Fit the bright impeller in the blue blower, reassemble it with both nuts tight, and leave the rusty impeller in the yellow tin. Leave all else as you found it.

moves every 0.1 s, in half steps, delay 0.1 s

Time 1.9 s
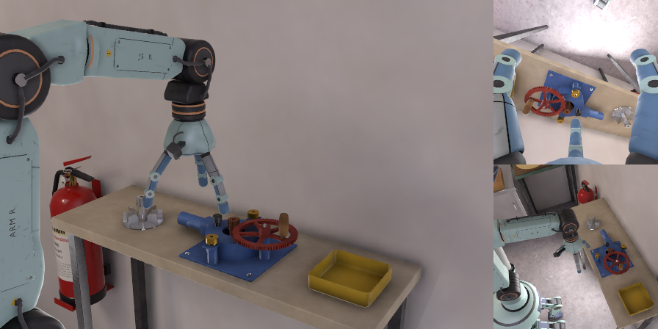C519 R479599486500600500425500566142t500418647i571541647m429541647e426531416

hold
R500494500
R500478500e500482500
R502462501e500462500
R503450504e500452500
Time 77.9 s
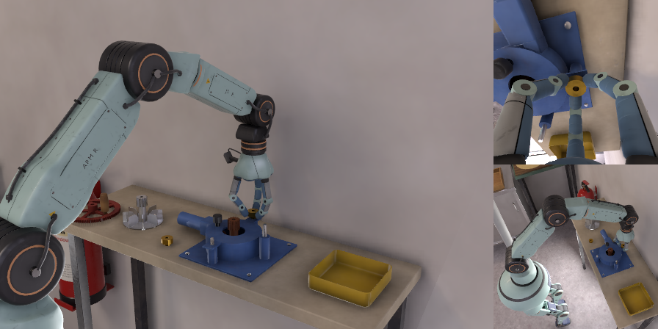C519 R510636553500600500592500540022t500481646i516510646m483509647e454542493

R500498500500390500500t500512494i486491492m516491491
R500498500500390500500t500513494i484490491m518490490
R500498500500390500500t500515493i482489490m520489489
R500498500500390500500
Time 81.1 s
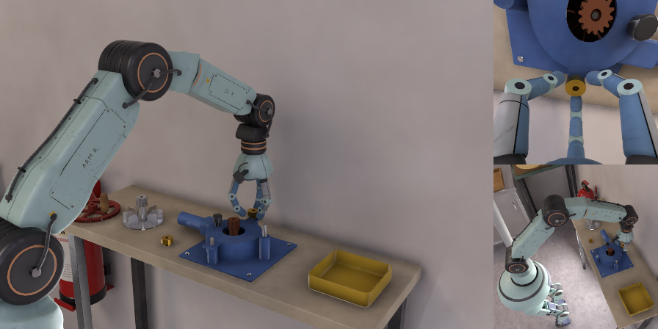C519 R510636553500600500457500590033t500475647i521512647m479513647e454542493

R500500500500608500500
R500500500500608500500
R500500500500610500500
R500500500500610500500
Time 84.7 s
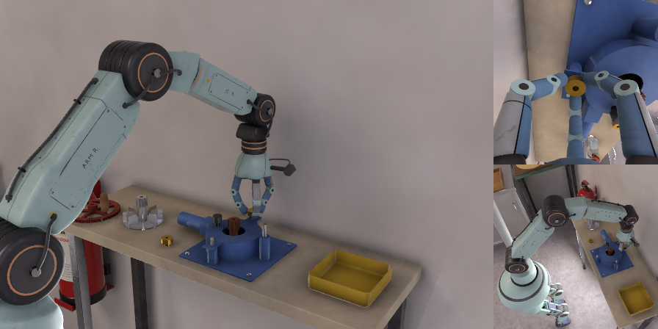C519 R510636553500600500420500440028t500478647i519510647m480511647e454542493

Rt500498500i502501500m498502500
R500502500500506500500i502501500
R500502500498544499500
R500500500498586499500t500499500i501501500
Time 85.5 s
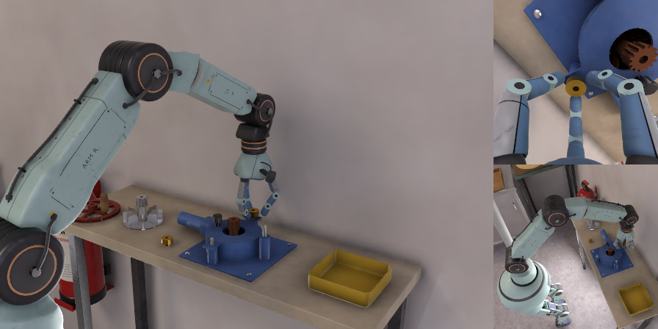C519 R510636553500600500405500530034t500475647i522512647m479512647e454542493

R500500500500610500500
R500500500500608500500
R500500500500610500500
R500500500500610500500
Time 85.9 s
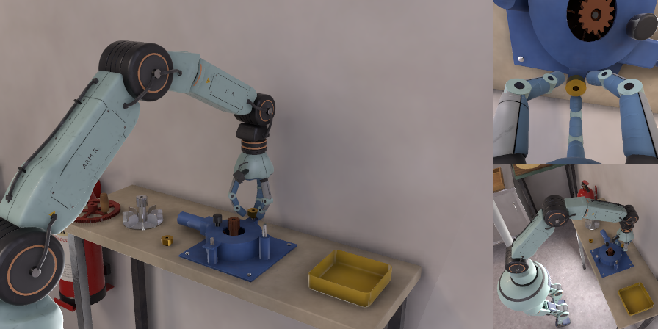C519 R510636553500600500457500591034t500475647i522512647m479513647e454542493

R500500500500608500500
R500500500500608500500
R500500500500608500500
R500500500500608500500
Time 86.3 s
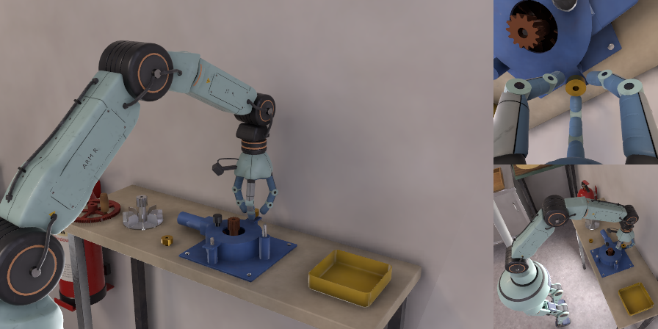C519 R510636553500600500537500593034t500475647i522512647m479513647e454542493

R500500500500610500500
R500500500500610500500t500505500i495497500m505497500
R500500500500610500500
R500500500500600500500t500505500i495497500m505497500
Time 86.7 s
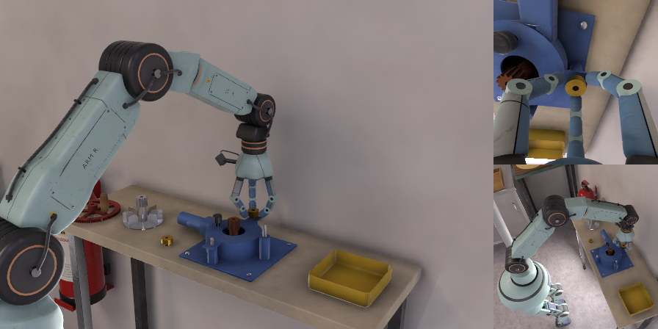C519 R510636553499600500593500536027t500478647i519511647m482511647e454542493

R500500500500564500500t500505500i495497500m505497500
Rt500504498i494498497m505496497
Rt500509496i487494493m512492493
R500500500500500500500t500514492i481490488m518488488
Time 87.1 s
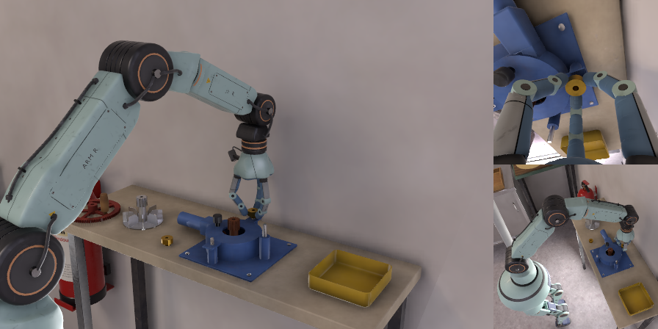C519 R510636553499600500600501509023t500480647i517509647m484510647e454542493

Rt500515493i480490489m519488489
R500498500500492500500t500514493i481491489
R500498500500454500500
R500498500500414500500
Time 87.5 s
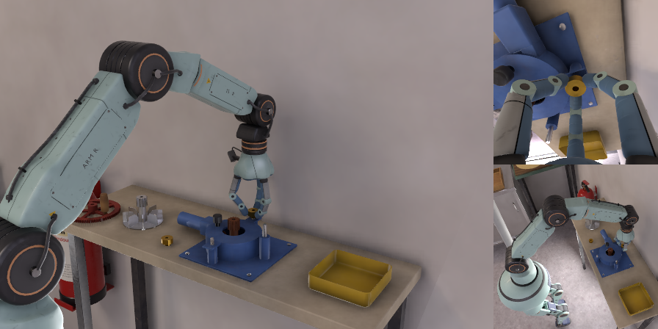C519 R510636553499600500597501522021t500481646i516509646m484509646e454542493

R500498500500394500500
R500498500500392500500
R500498500500390500500
R500498500500390500500
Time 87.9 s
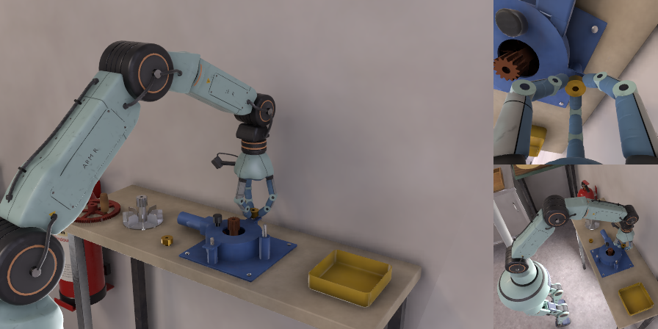C519 R510636553500600500551500586021t500481646i516509646m484509646e454542493

R500498500500390500500
R500498500500392500500
R500498500500392500500
R500498500500390500500
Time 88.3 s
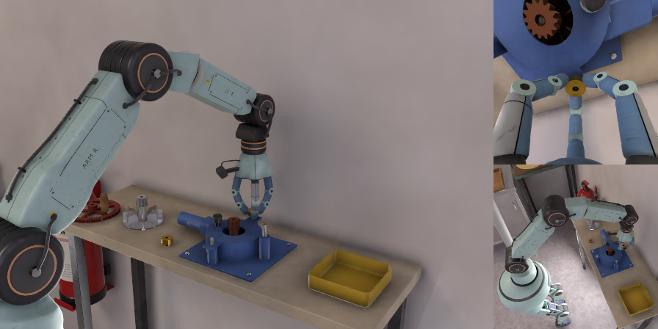C519 R510636553500600500473500596021t500481646i516509646m484509646e454542493

R501498498500390500500
R501498498500390500500
R500498500500390500500
R500498500500392500500i482489490m519489489
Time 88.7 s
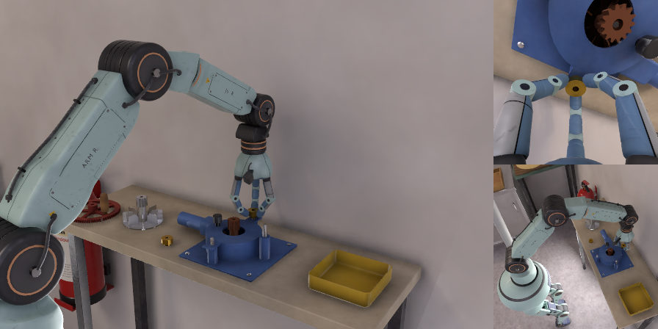C519 R510636553500600500411500545021t500481646i516510646m484509647e454542493

R500498500500392500500
R500498500500390500500
R500498500500390500500
R500498500500398500500
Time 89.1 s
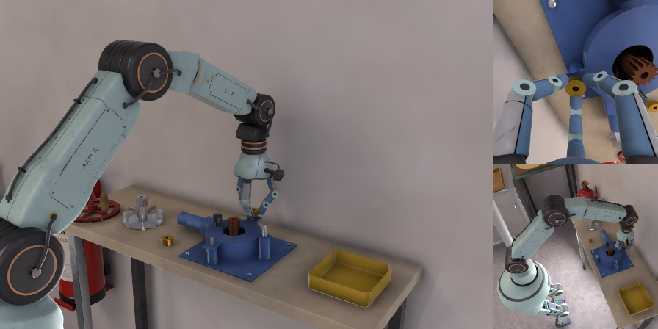C519 R510636553500600500406500465021t500481646i516509646m484510646e454542493

R500494500500436500500
R500494500
R500494500
R500498500500500500500
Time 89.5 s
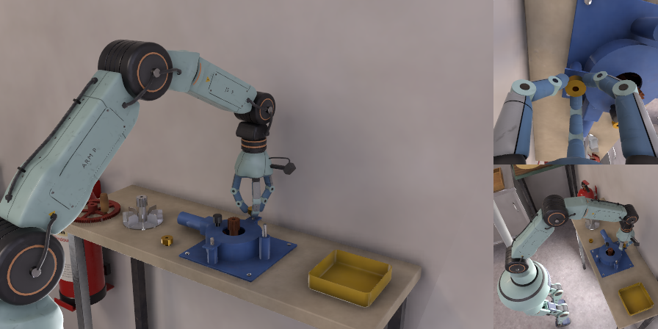C519 R510635553500600500420500440021t500481646i517509646m484510646e454541493

hold
hold
R501484498
R502470497500502500500
R514464490500510500500
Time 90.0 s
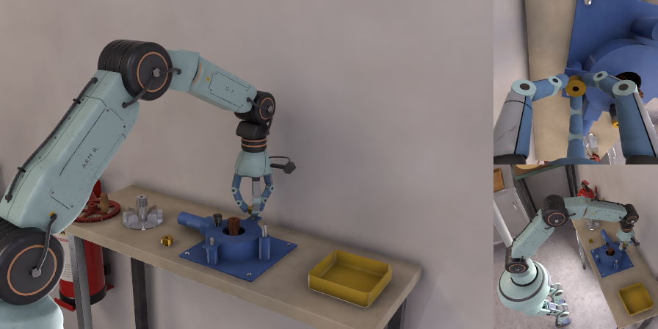C519 R510633553500600500420500440021t500481646i517509646m484510646e454540492

R529468478500520500500
R554490459500534500500
R575512442500546500500i481491490m518488489
R588524436500554500500
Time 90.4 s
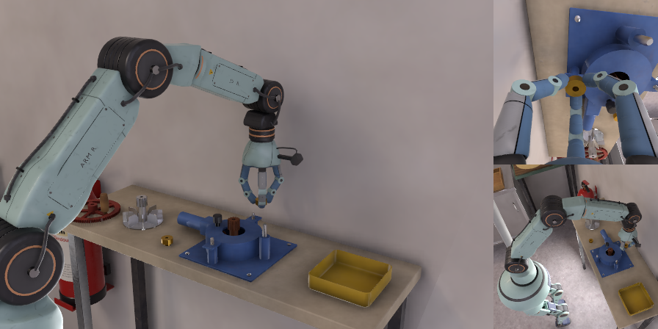C519 R518629546500600501410500457021t500481646i517509646m484510646e458541489

R589528434498558499500
R583534437498556499500
R574538443500550500500
R558546457500540500500
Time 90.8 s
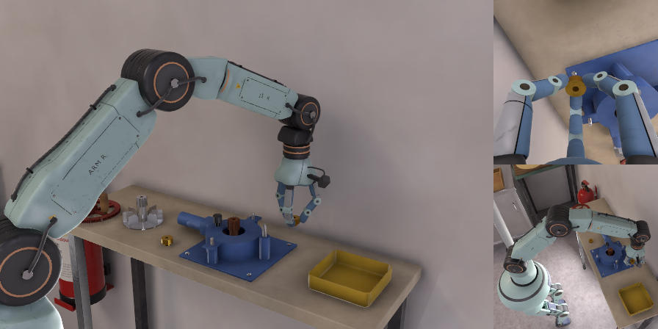C519 R537635532500600500400500498021t500481646i516509646m484510646e469547485

R538554472498528499500
R519552486498516499500
R506544494
R501530498
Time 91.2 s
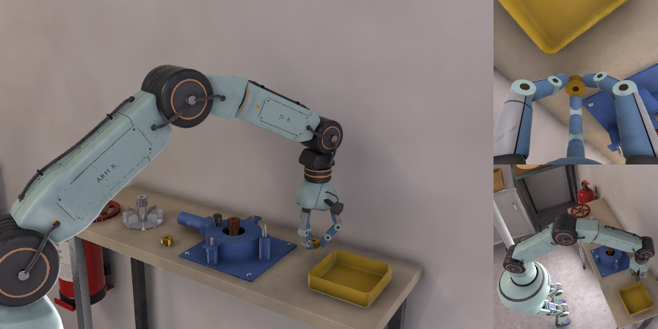C519 R544646526499600500401499516021t500481646i516509646m484510646e474553486

R500518500501500498500t500510496i486493493m514491492
R500508500t500503499i495498498m505497498
Rt500499500i501500500m499500500
Rt500497500i503502500m497502500
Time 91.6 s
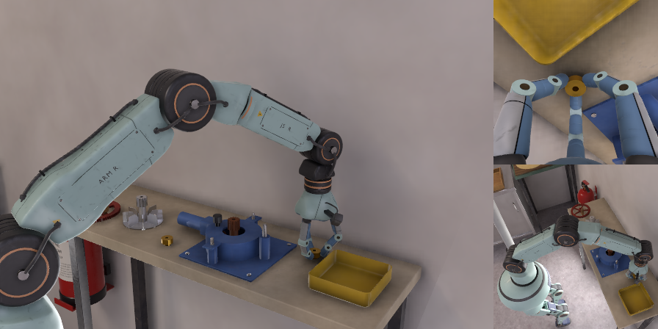C519 R544650526500600500401500516023t500480646i517510646m483510647e474553486

Rt500495500i504502500m496502500
Rt500491500i508505500m492505500
Rt500494500i506504500m494504500
Rm496502500
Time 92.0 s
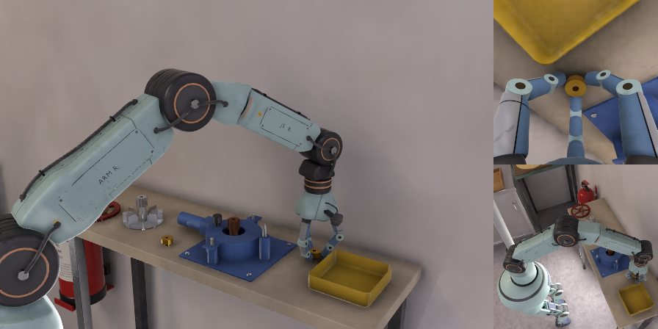C519 R544650526500600500401500516037t500473646i523513647m477513647e474553486

hold
hold
R500486500
R497468501500502500500t500503500i497498500m503498500
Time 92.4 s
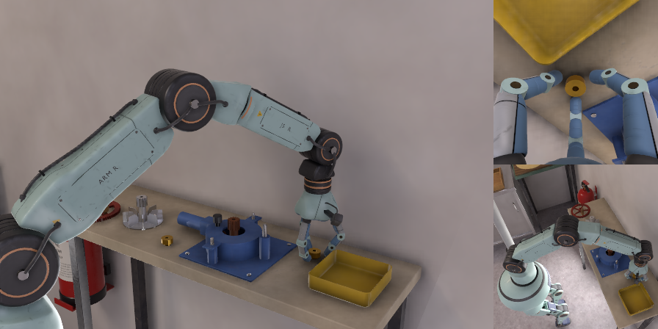C519 R544649526500600500401500516041t500471646i525515646m475514647e474553486

R486442503500516500500t500504499i495497498m506497498
R471422507500534500500t500502500i497498500m502499500
R450414515500554500500t500505499i494496498m507496498
R429420520500568500500t500499501i501501501m499500501
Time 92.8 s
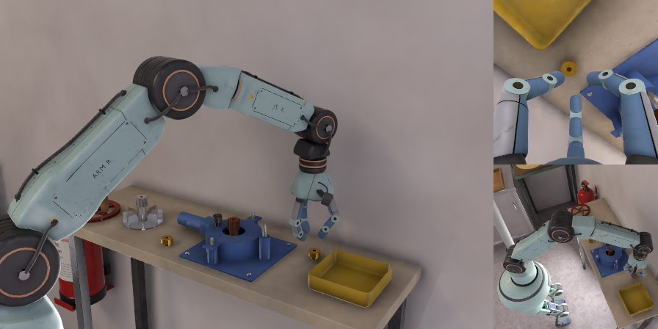C519 R538634528500600500408500540032t500475646i521512646m479512646e467544484

R411442525499580502500t500499501i501501501
R399466529499586502500
R392484532500590500500
R391494531500588500500
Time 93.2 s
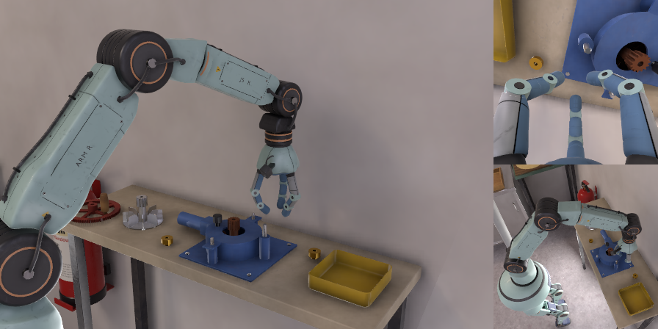C519 R517625535501600500449500586034t500474647i522513647m478512647e452533482

R395500528501578503500
R402500528501568503500
R415500523502552501500
R436500517502536501500
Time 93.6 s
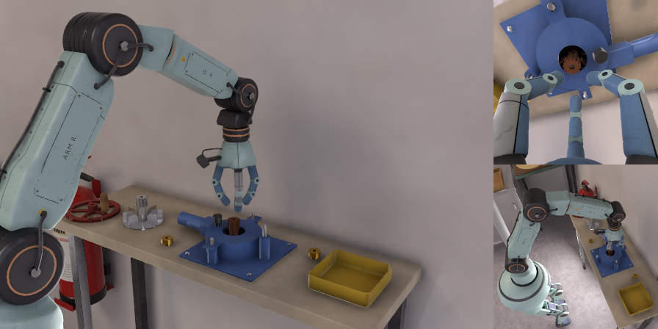C519 R495625541501600500497500600034t500474647i522513647m478512647e442528480

R456500512501522503500
R475500509499512502500
R488500504
hold
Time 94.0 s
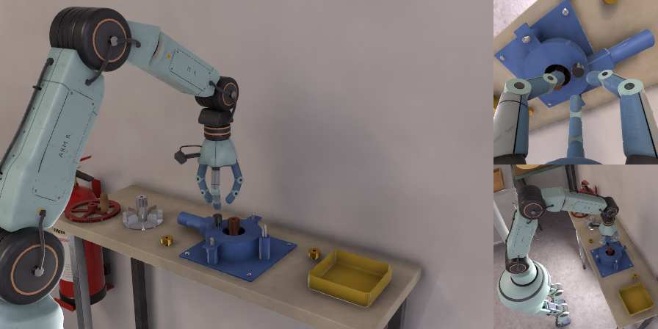C519 R489624543500600500509500600034t500474647i522513647m478512647e439527480

hold
hold
R501514503
R499528504t500501500i499499500m501500500
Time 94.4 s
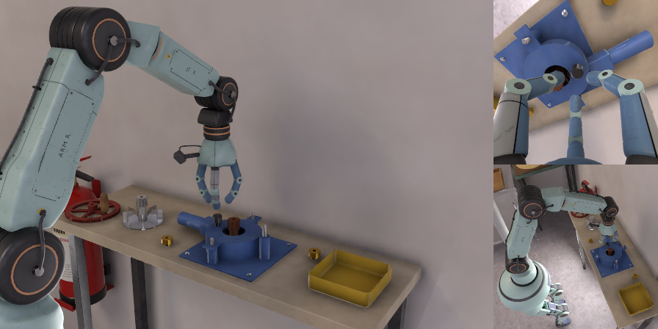C519 R489625543500600500508500600034t500474647i522513647m478512647e439527480

R498544503t500505498i494497498m507497498
R499550502t500501500i499500500m501500500
R499542502t500506498i493496497m507496497
R499526502t500500501i501500501m498501501
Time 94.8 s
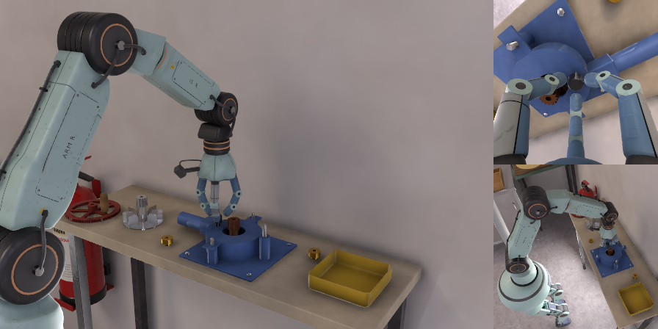C519 R489635543500600500508500600027t500478646i518511646m482511646e441529484

Ri502501501m498501501
hold
Rt500505500i497498500m503498500
Ri496498500
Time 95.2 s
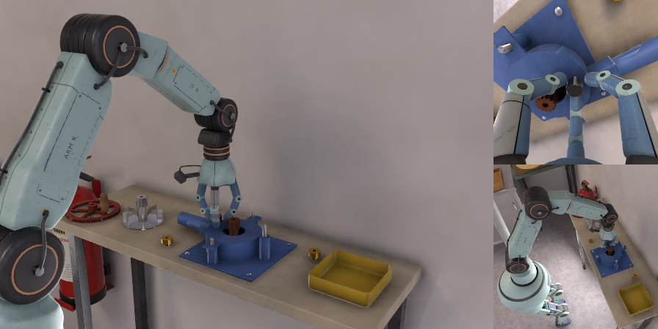C519 R488636543500600500508500600027t500479647i519511646m481511647e442530484

Rt500505500i496498500m504497500
Rt500500499i496498500m504498500
Rt500499499i496498500m504498500
R500502500t500499500i501500500m502499500
Rt500507498i494496496m507496496
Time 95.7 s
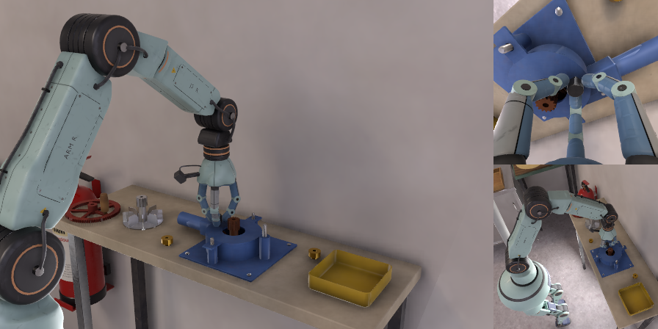C519 R488636544500600500508500600019t500481646i515509647m485508647e442530484

Rt500513495i487492492m513492492
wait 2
Rt500512494i485491491m515491491
R500496500499500497500t500519490i477486485m523487484
R500484500492500487500t500520489i476485483m525486482
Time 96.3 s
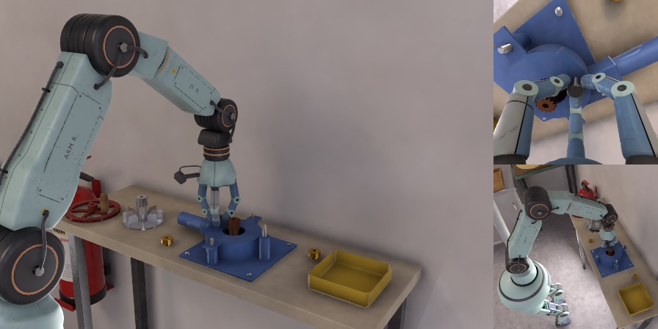C519 R488637543500600500508500600016t500483646i514508646m487508646e442530484

R500468500484500477500t500522488i474485482m526485481
R500448500487500480500t500525485i472483479m529483477
R499434502493500488500t500528482i470482476m532482473
R495430504498496496500i469481475m533481472
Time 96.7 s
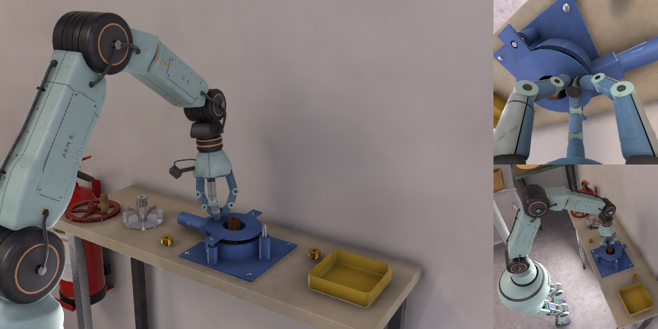C519 R489629543512599492509507599015t500483646i512508644m487507646e437527483

R484438513498488499500t500529481
R461458537498474499500
R437482559498462499500
R420498574500450500500
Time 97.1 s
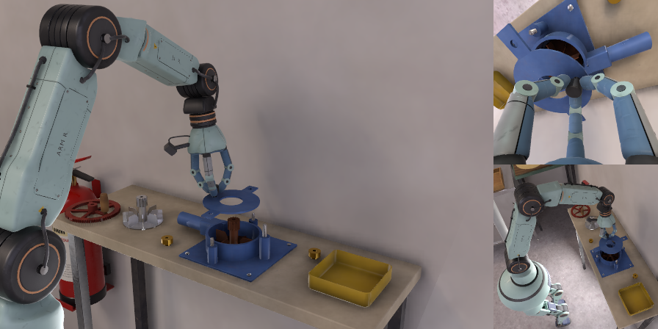C519 R483618549514599493495508600014t500484646i512508644m487507646e433526483

R414502579500440500500
R416504576500436500500
R417506574501434498500
R418506573501434498500
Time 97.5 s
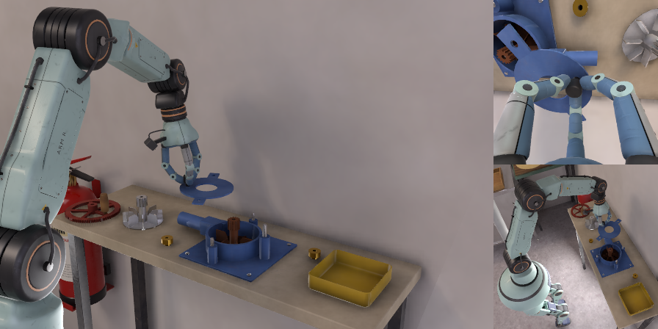C519 R465619566516599499452508587014t500484646i512508644m487507646e428528489

R421504572500434500500
R420504574502434501500i470482476
R419504576502434501500
R420504574501440498500
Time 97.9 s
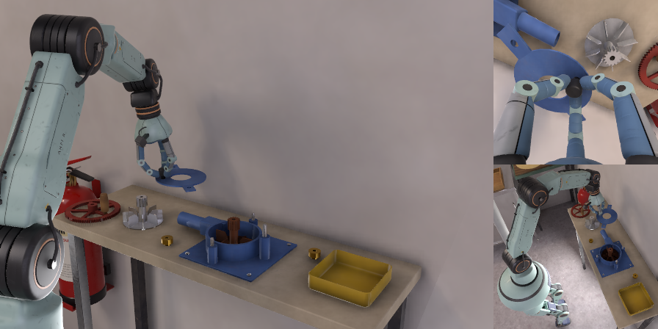C519 R447621583514599507416508554014t500484646i512508644m487507646e423533497

R422506571501446498500
R429510563502454501500
R444520552502464501500
R466546533503476499500
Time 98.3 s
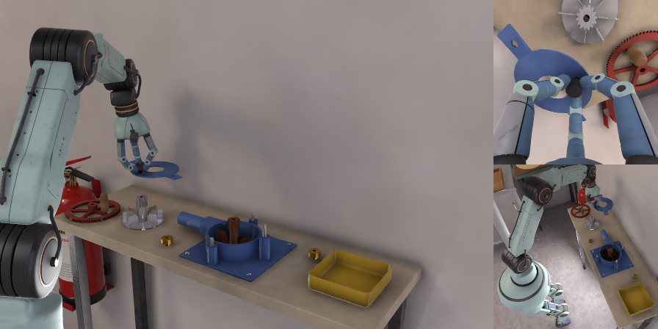C519 R431623598510599512402508518014t500484646i512508644m487507646e418540507

R484570516503486499500
R495578504
R498574499
R499562497
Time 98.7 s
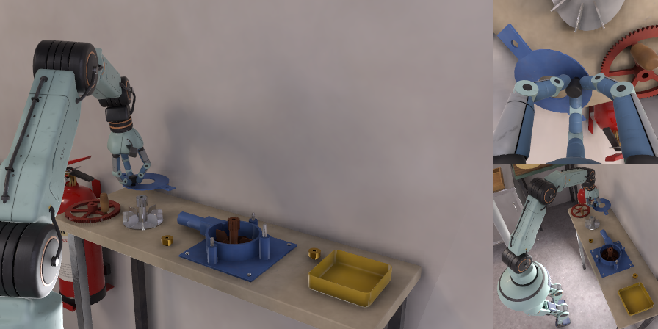C519 R428638601509599513401508509014t500484646i512508644m487507646e418545512

R500546500i471481477m534482471
R500530500
R501518498t500523486i477485484m527485480
R501508498t500508496i491495496m510494495
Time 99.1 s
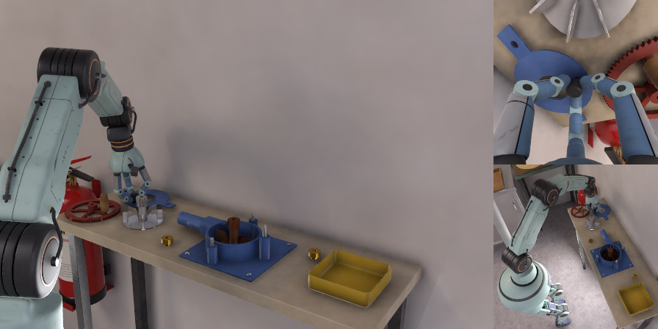C519 R428648601509599513401508509014t500484646i512508644m487508646e418548514

Rt500499500i500501500m499500500
Rt500497500i502502500m497501500
R500498500t500496500i504502500m496502500
Rt500493500i507504501m493504500
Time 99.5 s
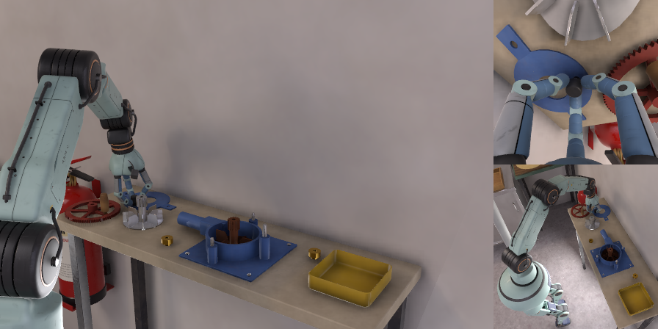C519 R428648601509599513401508509020t500480646i514509645m484509646e418548514

Ri507503501
Rt500497500i505502501
hold
hold
